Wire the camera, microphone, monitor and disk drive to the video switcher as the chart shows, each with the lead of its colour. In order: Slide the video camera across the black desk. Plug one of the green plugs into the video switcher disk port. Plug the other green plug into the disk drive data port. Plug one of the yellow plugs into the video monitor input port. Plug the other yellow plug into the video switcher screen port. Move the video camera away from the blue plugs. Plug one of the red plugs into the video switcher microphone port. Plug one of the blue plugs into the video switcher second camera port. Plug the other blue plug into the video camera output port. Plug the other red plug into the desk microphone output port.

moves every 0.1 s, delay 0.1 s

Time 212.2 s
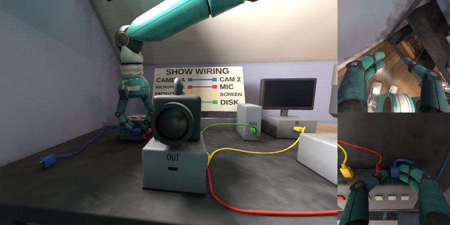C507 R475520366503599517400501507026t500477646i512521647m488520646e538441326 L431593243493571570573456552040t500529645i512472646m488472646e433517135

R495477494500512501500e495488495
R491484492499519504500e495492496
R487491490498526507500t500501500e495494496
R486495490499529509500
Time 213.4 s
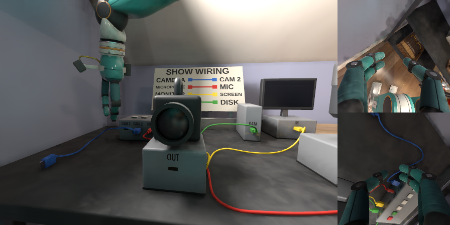C507 R460511354489598517456480588024t500479646i512520646m488520646e534432321 L431593243493571570573456552040t500529645i512472646m488472646e433517135

R486502490495527508500
R485504489495528507500e488496494
R485506489494528506500e485496493
R484506490494529506500
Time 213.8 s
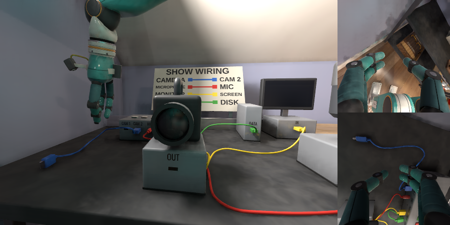C507 R454512350485598516497483599024t500479646i512520646m488520646e530431319 L431593243493571570573456552040t500529645i512472646m488472646e433517135

R485506490494529505500
R485506489494529504500
R485506490493529504500
R485506490492529503500e480503492
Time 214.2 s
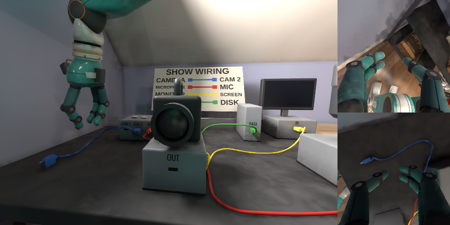C507 R447515345485598514539493592024t500479646i512520646m488520646e523431317 L431594243493571570573456552040t500529645i512472646m488472646e433517135

R485507490492529501500
R484506489492529500500
R485507490492530499500
R485506491492529499500
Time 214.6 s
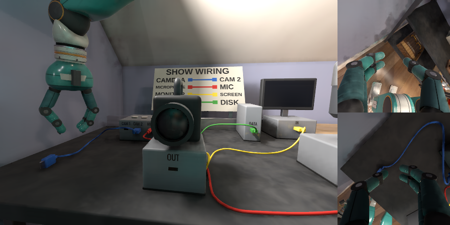C507 R441517341489599509575503566024t500479646i512520646m488520647e514434313 L431593243493571570573456552040t500529645i512472646m488472646e434517135

R485506490492528499500
R486507491493526499500
R488506492495522500500e483509492
R492505494496516500500
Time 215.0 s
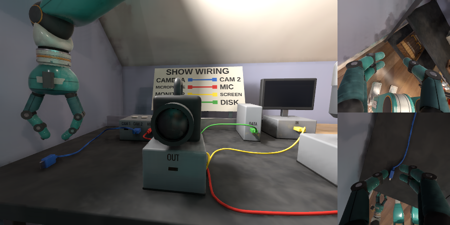C507 R435520336493600501595506530024t500479646i512520646m488520646e506440310 L431593243493571570573456552040t500529645i512472646m488472646e434517135

R495503497498510500500
R498502499499504500500
hold
hold
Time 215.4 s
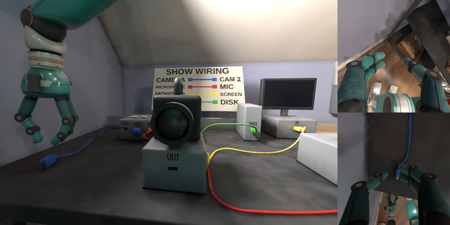C507 R432522335493600499599507513024t500479646i512520646m488520646e502442308 L431593243493571570573456552040t500529645i512472646m488472646e433517135

R500500500500500500500
hold
R502503497500502499500
R507510491500505498500
R508515488501506498500
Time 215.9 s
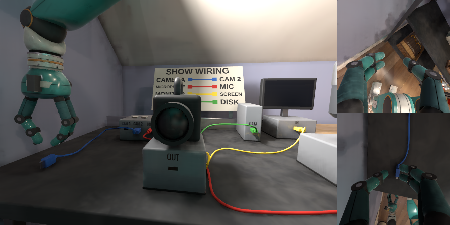C507 R433523334494600499599506511024t500479646i512520646m488520647e502442308 L431593243493571570573456552040t500529645i512472646m488472646e433517135

R506518490501504498500
R503516494500502499500
R501514498
R500508500
